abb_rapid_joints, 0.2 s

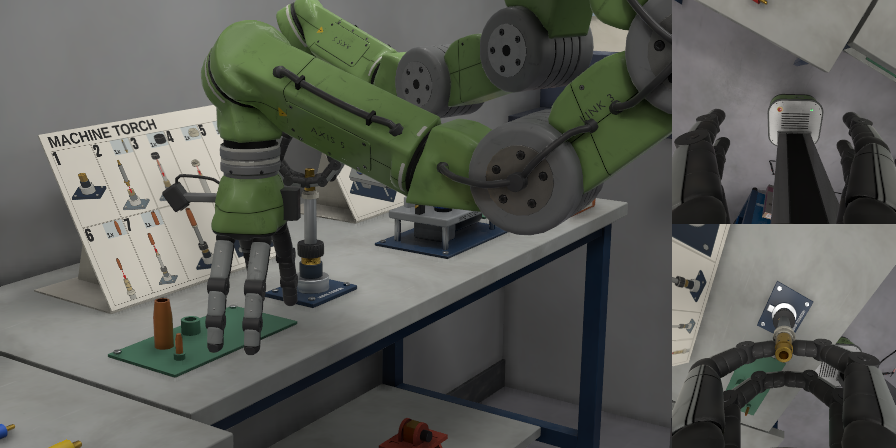R joints 40 14 45 48 129 137 -96, 469 -523 981, 0 0 -100, -100 -8 0, 12, tips 18 -13 130, 18 14 130, -18 5 129, -18 -5 129. L joints -18 -46 84 73 124 143 -128, 376 100 987, 0 0 -100, 0 -100 0, 126, tips 18 74 147, 18 -74 147, -18 -74 147, -18 74 147. Torso joints 810. Base. Camera 64 1147 1363, 20 -95 -25, -98 -21 -1
T_ROB_R: MoveAbsJ [40.1,13.7,45.4,48.3,128.7,136.6,-96.2], vmax, fine, tool0;
T_ROB_R: g_MoveTo 11.6;
T_ROB_R: Set_thumb [18.3,-13.2,130.2];
T_ROB_R: Set_index [18.4,14.4,130.3];
T_ROB_R: Set_middle [-18.4,5.1,128.8];
T_ROB_R: Set_ring [-18.4,-4.8,128.7];
T_ROB_L: MoveAbsJ [-18.2,-45.9,83.5,72.6,124.1,142.6,-127.7], vmax, fine, tool0;
T_ROB_L: g_MoveTo 126.1;
T_ROB_L: Set_thumb [18.4,74.0,146.6];
T_ROB_L: Set_index [18.4,-74.1,146.5];
T_ROB_L: Set_middle [-18.4,-74.1,146.5];
T_ROB_L: Set_ring [-18.4,74.1,146.5];
Set_torso [809.7];
Set_base [0.0,0.0,0.0];

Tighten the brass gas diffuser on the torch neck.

T_ROB_R: MoveAbsJ [39.6,17.8,38.8,51.4,127.7,138.0,-66.7], vmax, fine, tool0;
T_ROB_R: g_MoveTo 0.0;
T_ROB_R: Set_thumb [18.5,4.6,117.8];
T_ROB_R: Set_index [18.4,-12.5,110.4];
T_ROB_R: Set_middle [-18.4,-19.1,109.1];
T_ROB_R: Set_ring [-18.4,19.2,109.1];
T_ROB_L: MoveAbsJ [-18.2,-46.0,83.5,72.7,124.1,142.6,-127.7], vmax, fine, tool0;
Set_base [-0.1,0.0,0.0];
